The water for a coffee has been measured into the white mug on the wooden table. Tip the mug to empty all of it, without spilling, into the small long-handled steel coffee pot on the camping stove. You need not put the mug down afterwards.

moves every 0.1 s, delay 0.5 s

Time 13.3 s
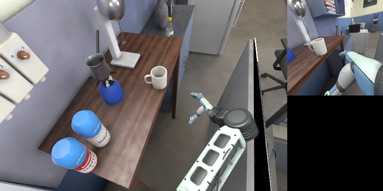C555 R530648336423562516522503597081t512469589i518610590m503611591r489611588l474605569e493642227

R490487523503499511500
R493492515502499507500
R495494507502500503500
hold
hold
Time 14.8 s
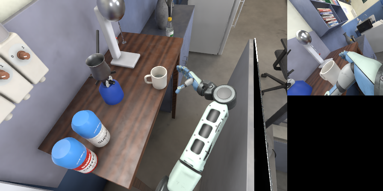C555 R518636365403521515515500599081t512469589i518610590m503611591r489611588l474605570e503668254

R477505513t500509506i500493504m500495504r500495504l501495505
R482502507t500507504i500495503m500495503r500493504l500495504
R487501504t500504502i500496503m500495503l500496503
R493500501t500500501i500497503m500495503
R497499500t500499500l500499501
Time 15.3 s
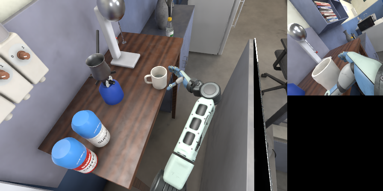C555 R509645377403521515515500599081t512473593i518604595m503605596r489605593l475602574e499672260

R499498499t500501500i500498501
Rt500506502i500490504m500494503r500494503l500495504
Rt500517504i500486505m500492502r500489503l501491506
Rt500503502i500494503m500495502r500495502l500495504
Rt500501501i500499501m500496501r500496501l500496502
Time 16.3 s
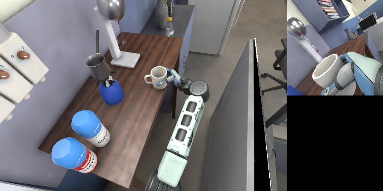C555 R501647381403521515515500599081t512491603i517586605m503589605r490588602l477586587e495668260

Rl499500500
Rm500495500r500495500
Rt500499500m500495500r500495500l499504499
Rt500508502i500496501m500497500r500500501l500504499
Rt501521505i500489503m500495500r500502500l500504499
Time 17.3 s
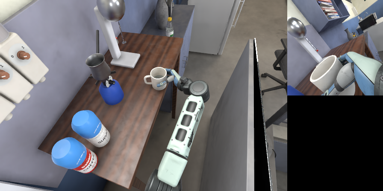C555 R501647381403521515515500599081t512485601i518586605m503575605r490575602l477576591e495668260

Rl500498501
R499499499i500486499m501481497r500495500
R499498499
R499492499
R497484499
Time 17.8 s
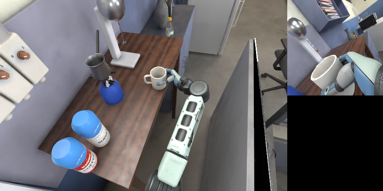C555 R501647381403521515515500599072t512492603i517576607m503576605r489576602l477576591e495668260

R493474497500505500500
R488467495500510501500t500536502i500485500r501495500l500499500
R481459492500514501500
R477460493500517500500
R475460493501518497500
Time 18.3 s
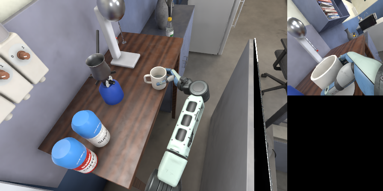C555 R501646381403521515515500599072t513492604i517576606m503576605r489576602l477574592e495669261

R476462494502518495500t500535502i500484500l500499500
R477464494503517493500
R478465493504517492500
R478465493504517491500
R479465493503516490500
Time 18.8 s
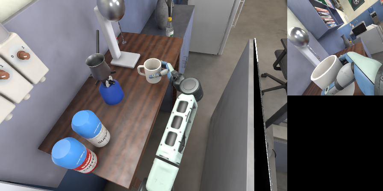C555 R493628379409521537537500593072t512492604i517576606m503576605r489576602l477573592e482647245

R479465493502516490500
R479466492502516490500
R479467491502515489500
R478467489501515489500t499534502l500498500
R477468487501515489500
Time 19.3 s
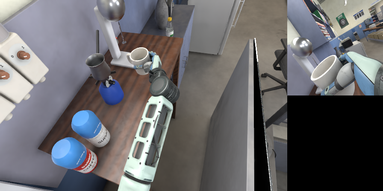C555 R483611377427528562562489578072t512492604i517576606m503576605r489576602l477573592e467635234

R475469484500515489500
R476475482499513490500
R477480481499511492500
R483488485500508494500
R489494490500505497500
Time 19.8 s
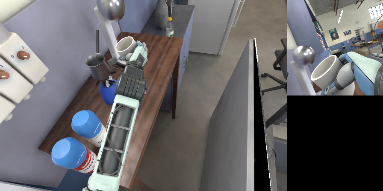C555 R472593373457537582579470554072t512492604i517576606m503576605r489576602l477572592e446629228

R495497494
R498497496t499533503l499498500
R500498498500500499500
hold
R499498498
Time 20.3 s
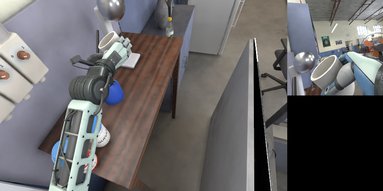C555 R462583364481542589583458538072t512492604i517576606m503576605r489576602l477572592e434627222

R498497498500500498500t499533503l501500500
R496497498499500495500
R493498499498500490500
R491498499497499486500t499532503l500498501
R489498500497499484500
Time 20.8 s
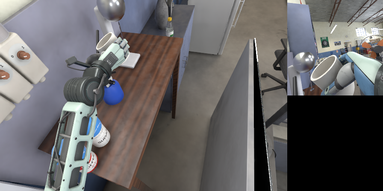C555 R462583364482543589583458537073t512490603i517575606m503576605r489576602l476571591e434627222

R489498499497500483500
R488499499497500483500
R489498499497499483500
R491497499497499485500
R492496499497500486500
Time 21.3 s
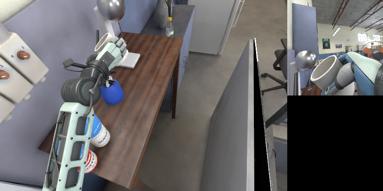C555 R459583364489548587574445539073t512491603i517575606m503576605r489576602l477571592e432627221

R493496500498500487500
R494496500498500488500
R494496499498500489500
R494496499498499489500
R495496499498499489500
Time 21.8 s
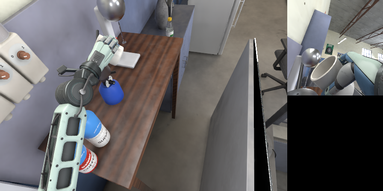C555 R454583364504553585554427543073t512490603i517575606m503575605r490575602l477571592e430627220

R496496498498500489500
R494496499498500489500
R495496499498500489500
R495496499498499489500
R495497499498499489500
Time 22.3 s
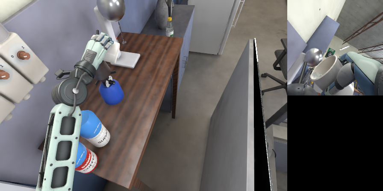C555 R451582365516554583536419546073t512490603i517575606m503575605r490575602l477571592e429627221

R496497499498500489500
R494497499498500489500
R494496499498500489500
R494496499498500488500t499532503r499496500l501500500
R493496500498500487500
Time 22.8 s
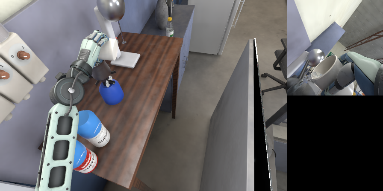C555 R449581365527552581518414549073t512490603i517575606m503575605r490575602l477571592e429627221

R492496500498499486500
R492496500498499485500
R493496499498500486500
R493497499498500490500
R496498499499500494500
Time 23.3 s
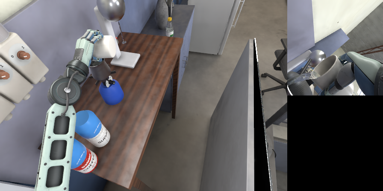C555 R447580365537548580501414551073t513490603i517575606m503575605r489575602l477571592e429627221

R498498498499500497500
hold
hold
Rt497532503m500482497r501496501l499500500
hold
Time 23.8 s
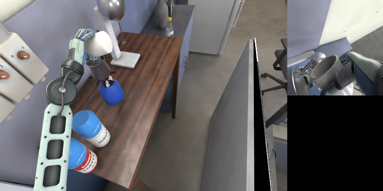C555 R443579366548540579479419554072t513490603i517575606m503575605r489574602l478571592e428627221

hold
hold
Rt496532503i501484500r501498500
R499497497
hold
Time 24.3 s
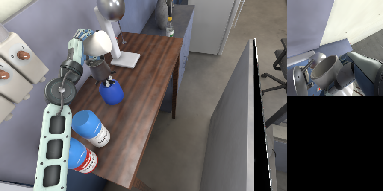C555 R443579366548540578477419555072t513490603i517575606m503575605r489574602l478571592e429627221

hold
hold
R501498498501500502500
R503498498502500505500
R505498497502500509500
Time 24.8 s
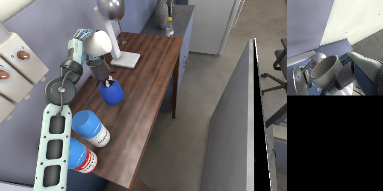C555 R443579365548540578478419555073t513490603i518575606m503575606r490575603l477571592e429627221

R507499496502500513500
R509499496503501516500
R509499497504501518500
R507499497504500518500
R508498496503500517500
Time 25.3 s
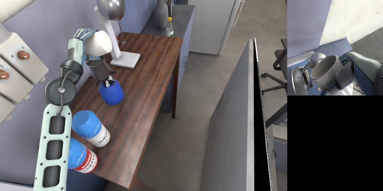C555 R444579365546541579482417553073t512490603i518575606m503575606r490575603l477571592e429627221

R508498496503500517500
R507498497504501518500
R507498497504501518500
R506499497503500517500
R508500496503500517500
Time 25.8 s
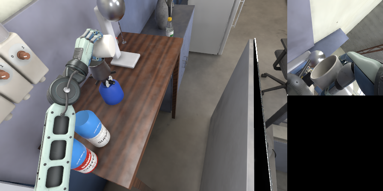C555 R448579365531550581510414550073t512490603i518575606m503575606r490575603l477571592e429627221

R508501496504501518500
R510501496504501518500t499532503i499484499m501482497r500497500
R512501495504500517500
R516501494504500517500
R517502494503501517500
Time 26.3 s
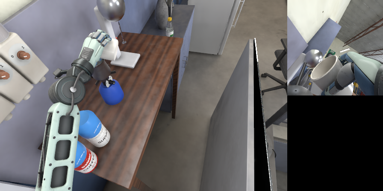C555 R452580364514554583539420545073t512490603i518575606m503575606r490575603l477571592e431627221

R518502495503501518500
R519502495504500518500t501532503
R519502494504500517500
R520501494504501518500
R520500494504501518500
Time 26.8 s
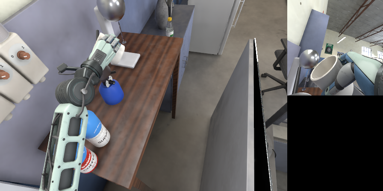C555 R459581363496550586565435540072t511490603i518575606m504575606r490575603l477571592e433627220

R519500494503500517500
R519500494503500517500
R518499494504500518500
R515499495504500517500
R514499495503500515500
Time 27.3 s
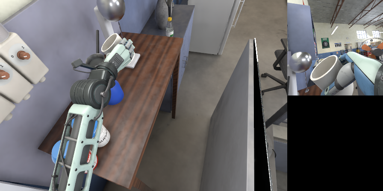C555 R469583361481541589584459537072t512491603i518575606m504575606r490575603l477571592e437626219

R509499497502500511500
R505498497501500507500
R502499498501500503500
R500498498
hold
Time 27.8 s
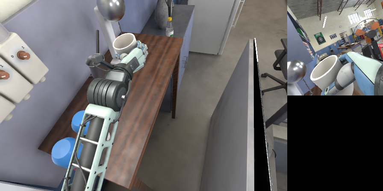C555 R478584360470530591592485536072t512491603i518575606m504575606r490575603l477571592e441626219

hold
hold
hold
hold
hold
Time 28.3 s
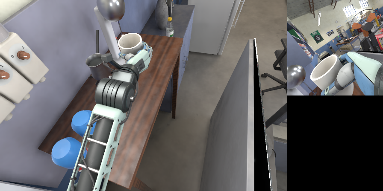C555 R481584359467524591593495536072t512491603i518575606m504575606r490575603l477571592e443626220

Rt502532503m500482497l500499500
hold
hold
hold
hold
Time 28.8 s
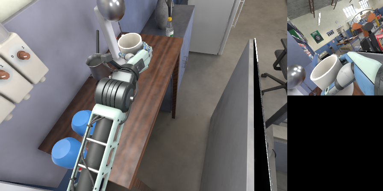C555 R481584359467524591593495535072t512491603i518575606m504575606r490575603l477571592e443626220

hold
hold
hold
hold
Rt499532503
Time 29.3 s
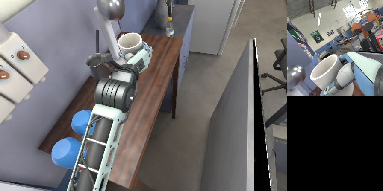C555 R481584359467524591593495535072t513491603i517575606m503575606r489575603l477570592e443626220

hold
hold
hold
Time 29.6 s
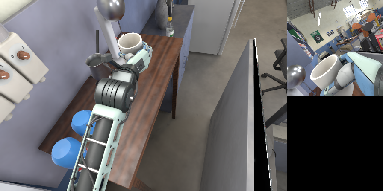C555 R481584359467524591593495535072t513491603i517575606m503575606r489575603l477570592e443626220

hold
hold
hold
hold
hold
hold
hold
hold
hold
hold
hold
hold
hold
hold
hold
hold
hold
hold
hold
hold
hold
hold
hold
hold
hold
hold
hold
hold
hold
hold
hold
hold
hold
hold
Rl500498500
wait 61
Rt498532503l501498501
hold
hold
hold
hold
hold
hold
hold
hold
hold
Rt500532503l500498500
hold
hold
hold
hold
hold
hold
hold
hold
hold
hold
Rt501532503
done
